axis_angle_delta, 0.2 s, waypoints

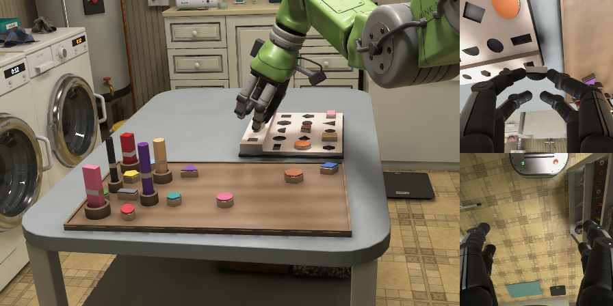R 388 -28 127, 0 0 -100, 0 100 0, 126, tips 18 -74 147, 18 74 147, -18 74 147, -18 -74 147. L 420 544 82, 3 42 -91, -99 10 1, 27, tips 18 21 146, 18 -22 147, -18 -13 144, -18 13 145. Base. Camera -523 235 401, 87 33 -37, 34 -94 -5

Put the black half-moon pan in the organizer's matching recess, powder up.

right position: 0.0 0.0 0.0; rotation: 0.97 0.21 -0.14 0.1
left position: 6.0 -0.6 -0.8; rotation: 0.00 -0.08 1.00 7.5; gripper: 1.2; thumb: 0.0 -0.6 -0.2; index: 0.0 0.9 -0.2; middle: 0.0 0.0 0.0; ring: 0.0 0.0 0.0
base: 0.0 0.0 0.0
